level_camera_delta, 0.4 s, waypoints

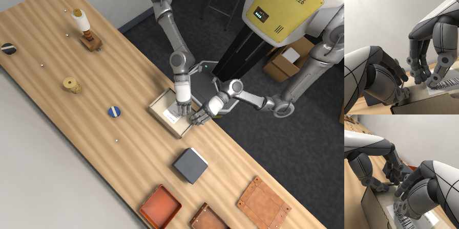R 168 739 239, 17 91 -37, -1 -37 -93, 9, tips 17 40 133, 25 64 136, 6 65 135, -11 66 132. L 205 738 204, -60 71 -36, 37 65 66, 12, tips 17 -39 133, 25 -67 135, 6 -67 135, -11 -67 132. Base. Camera 825, 13 95 28, 99 -14 0

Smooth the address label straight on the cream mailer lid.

R505505505501500499513t498487503m500501500 L499507499500500499525t496525503i500500501m500500500 B500500500
